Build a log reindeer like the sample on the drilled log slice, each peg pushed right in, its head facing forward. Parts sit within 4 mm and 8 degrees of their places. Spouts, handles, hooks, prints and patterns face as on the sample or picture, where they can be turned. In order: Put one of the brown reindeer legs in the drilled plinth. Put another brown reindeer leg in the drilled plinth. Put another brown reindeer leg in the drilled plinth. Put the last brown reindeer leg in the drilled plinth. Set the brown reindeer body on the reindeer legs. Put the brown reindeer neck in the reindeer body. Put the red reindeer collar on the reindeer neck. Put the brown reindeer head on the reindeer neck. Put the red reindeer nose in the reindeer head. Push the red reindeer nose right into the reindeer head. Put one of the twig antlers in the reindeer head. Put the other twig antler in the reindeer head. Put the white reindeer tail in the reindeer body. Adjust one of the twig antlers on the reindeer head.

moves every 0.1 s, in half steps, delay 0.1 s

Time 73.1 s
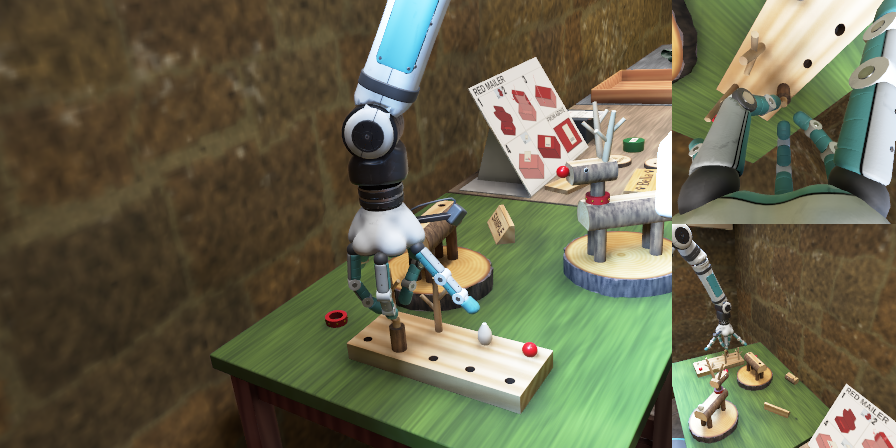C522 R501613449500600500423500437024t500480646i611463630m512516647r488516647l387463629e553463436

hold
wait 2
R503504500
R503512500
R503524500
R502530501
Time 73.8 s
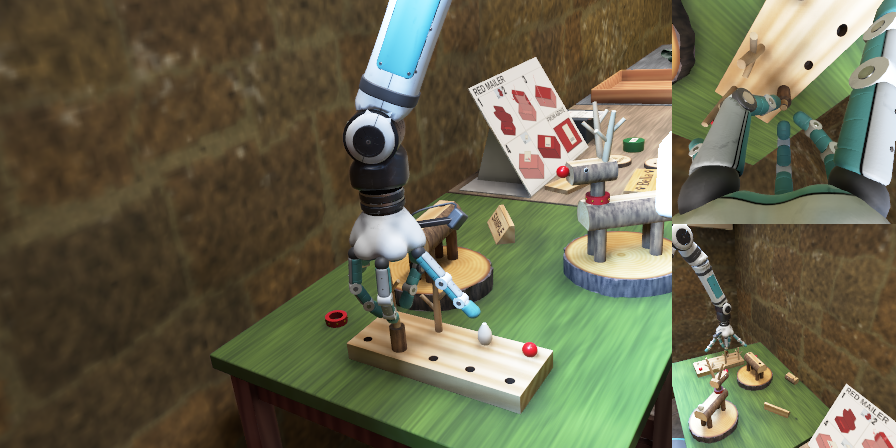C522 R501616449500600500423500437024t500480646i611463630m512516647r488516647l387463629e551465436

R502526501
R502516501
R503508500
hold
hold
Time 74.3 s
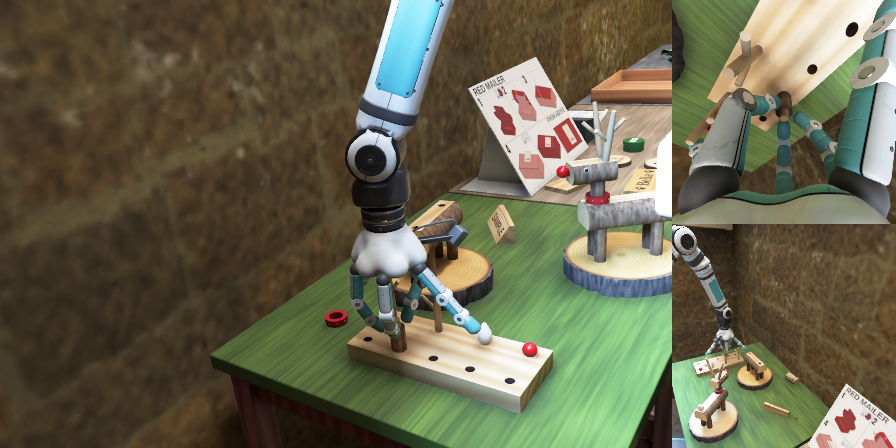C522 R501620449500600500423500437024t500480646i611463630m512516647r488516647l387463629e549468437

Rt500501500i501500499m498498500r501499500
Rt500505500m497496500r503496500
Rm496496500
Rt500505500m496495500r504496500
Rt500500499m499499499r501499499
Rt500504497m497496497r503496497
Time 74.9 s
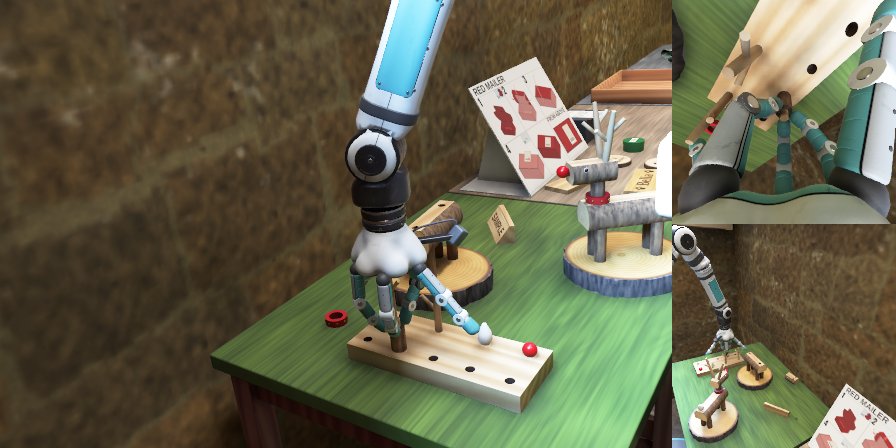C522 R501620449500600500423500437016t500483647i610464632m509513648r490513647l387463629e549468437

Rt500506496i499500500m497495496l503501503
Rt500505498i498501501l504501504
Ri498501501l504501504
Rt500502499r502498499l504501503
Rt500503499i501500499m498498499l503501503
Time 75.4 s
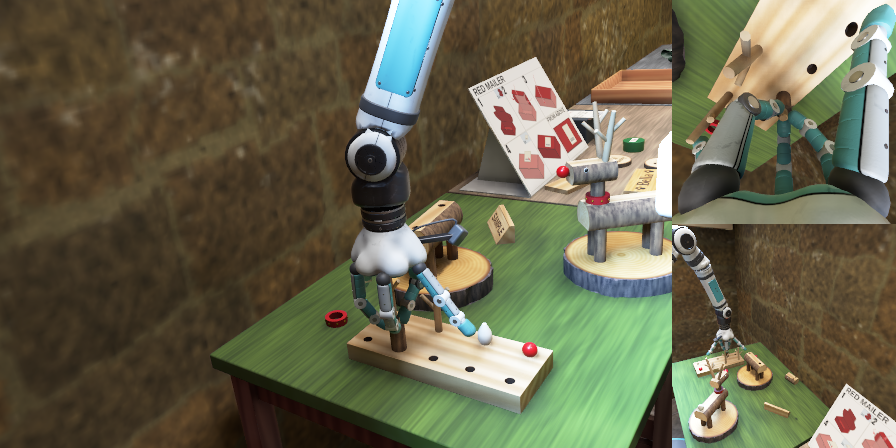C522 R501620449500600500423500437009t500487645i604466637m508510645r492510645l393465634e549468437

R503498500t500504498i501500499m497497498r502497498l503501502
R503488500t500505497i501500499r503496498l501501501
R503474500t500506497i501500499m496495497r503495497l503501502
R505456504501504506500t500506497i501499499r504495497l505502503
R507440508503510512500t500507496i501499499m496494496
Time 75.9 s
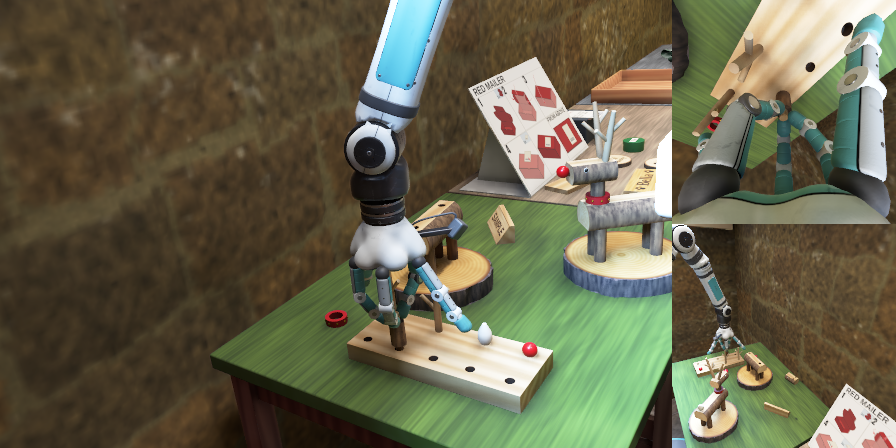C522 R501614449497600501421498438008t500488644i599468640m507510645r492510645l400467639e552464436

R512426517505518519500i501499499m496494496r505494496l506502504
R518418529505524524500i501500499l507502504
R523420545505526526500l507502504
R528424559506526525500
R534432571507528520500l504501502
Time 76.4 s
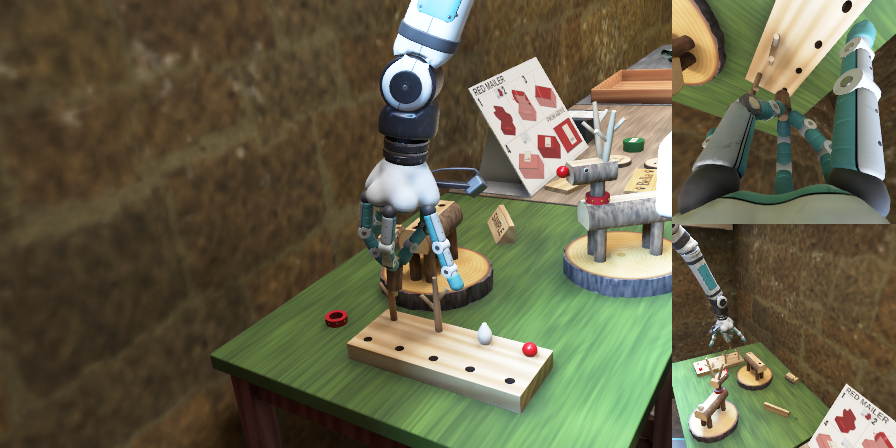C522 R506593460477597509412483457008t500488644i595469643m507510645r492510645l408470644e571448436

R536440578505528516500
R534452574503526512500
R530462566502522507500
R522474550500516503500
R516484535500510500500
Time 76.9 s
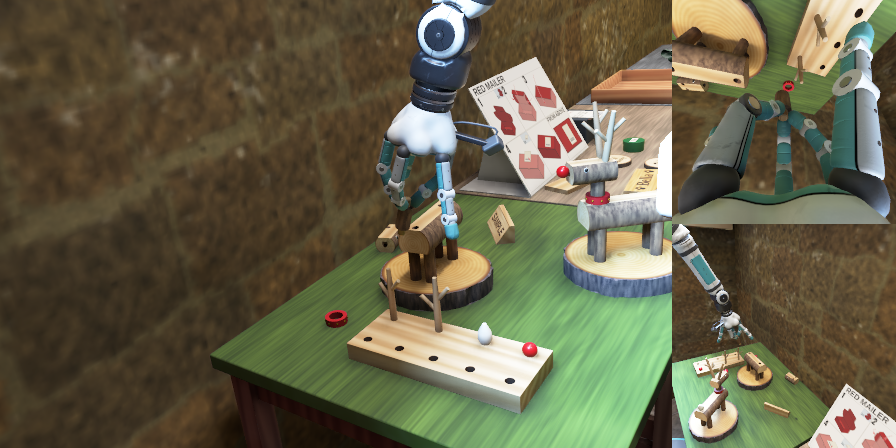C522 R513583477471595515406476475008t500488644i595469643m507510645r492510645l410470645e584442438

R518484536500512500500
R522482547498514499500
R529478568496520495500
R537478584493526492500
R539482593491528488500
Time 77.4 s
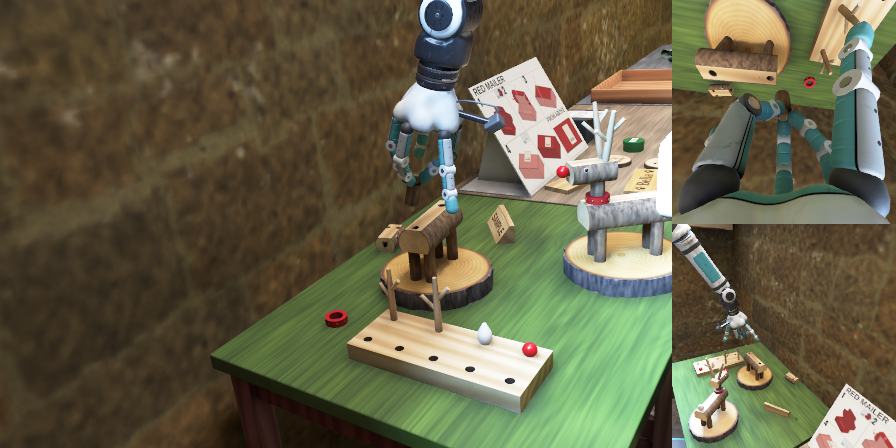C522 R519579492477596517403478490008t500488644i595469643m507510645r492510645l410470645e587441442

R540488596487528485500
R538498595483526482500
R536512588482526481500
R529526568483524482500
R521536549485520486500
